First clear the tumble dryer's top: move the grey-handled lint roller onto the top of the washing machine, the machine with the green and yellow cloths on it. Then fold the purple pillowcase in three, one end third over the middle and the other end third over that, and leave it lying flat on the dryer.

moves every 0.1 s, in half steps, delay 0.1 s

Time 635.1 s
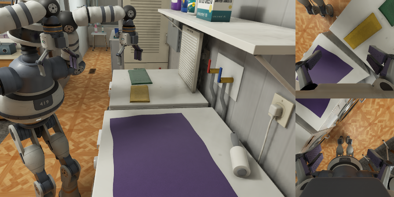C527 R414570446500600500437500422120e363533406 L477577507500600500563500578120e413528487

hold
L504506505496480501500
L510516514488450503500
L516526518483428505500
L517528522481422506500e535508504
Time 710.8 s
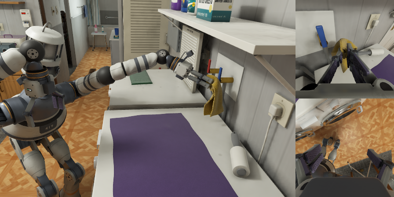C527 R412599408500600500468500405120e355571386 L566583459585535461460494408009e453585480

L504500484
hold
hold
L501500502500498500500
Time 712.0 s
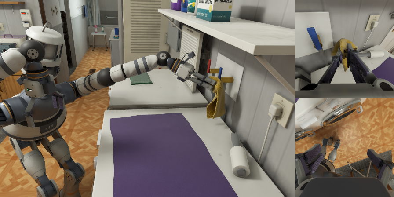C527 R412599408500600500468500405120e355571386 L567583456586534463462495408009e454587479

hold
hold
hold
hold
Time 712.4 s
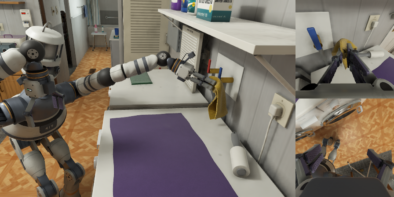C527 R412599408500600500468500405120e355571386 L567583456586534463462495408009e454587479

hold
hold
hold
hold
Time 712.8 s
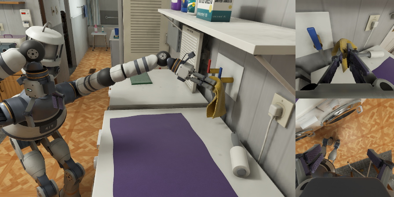C527 R412599408500600500468500405120e355571386 L567583456586534463462495408009e454587479

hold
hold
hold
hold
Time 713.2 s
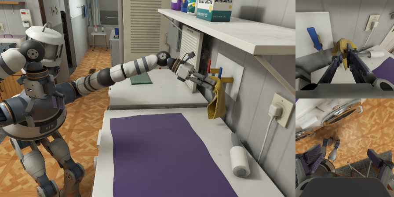C527 R412599408500600500468500405120e355571386 L567583456586534463462495408009e454587479

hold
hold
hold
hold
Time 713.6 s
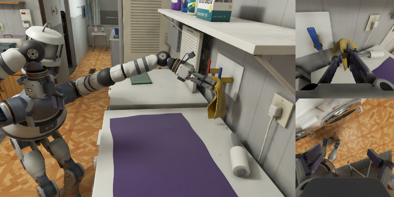C527 R412599408500600500468500405120e355571386 L567583456586534463462495408009e454587479

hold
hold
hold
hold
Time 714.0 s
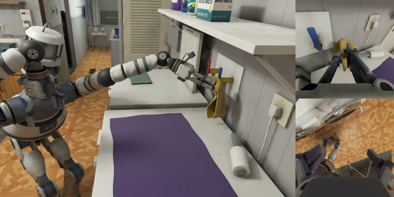C527 R412599408500600500468500405120e355571386 L567583456586534463462495408009e454587479

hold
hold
L499502498
L501506489
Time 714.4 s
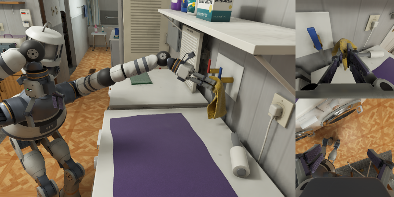C527 R412599408500600500468500405120e355571386 L567583456586534463462495408009e454587479

L503510476500502500500
L505510469499502498500
L505512469499502498500
L505512469499502498500
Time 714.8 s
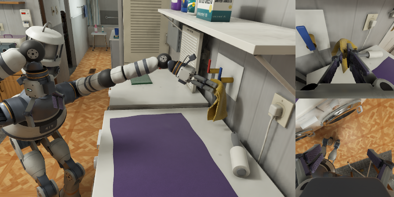C527 R412599409500600500468500405120e355571386 L567584451586534462461495408009e454588479

L504512472498502499500
L505516475498504499500
L504518480
L506520486499500496500
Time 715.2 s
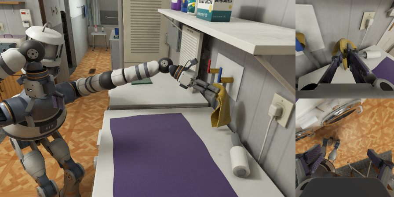C527 R412599408500600500468500405120e355571386 L568587446585533459459494409009e456590479

L505522490499500496500
L505524494499500496500e498516486
L505524496e501518489
L507520496499500496500
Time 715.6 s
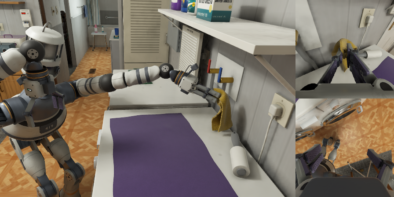C527 R412599408500600500468500405120e355571386 L569592444586530459458495409009e456593477

L510520497499500496500
L512520499499498496500
L515518500497498497500
L515518500496498495500
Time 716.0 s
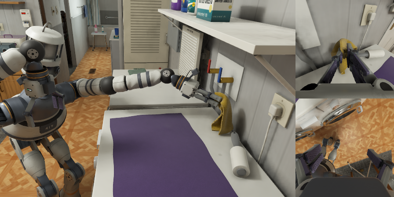C527 R412599409500600500468500405120e355571386 L571596443587528459458495409009e457596476

L515518500
L516518499499498496500
L517518501499498496500
L515518500499498496500
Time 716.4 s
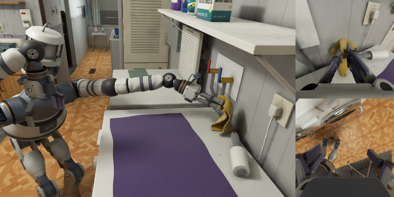C527 R412599408500600500468500405120e355571386 L575600443588525459459495409009e459599477

L513516500497498497500
L509510502
L504504501499500498500
hold
